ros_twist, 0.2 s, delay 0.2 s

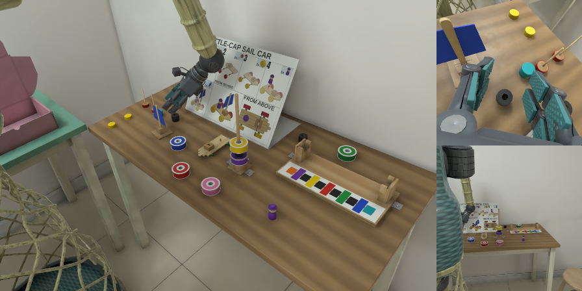R 677 -166 78, -36 62 -70, 87 50 -1, 55. Camera -153 -947 721, 65 46 -61, 53 -85 -7

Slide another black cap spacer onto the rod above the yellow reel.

twist: {linear: {x: 0.009, y: 0.010, z: -0.082}, angular: {x: 0.00, y: 0.00, z: 0.00}}
gripper: {position: 0.047}
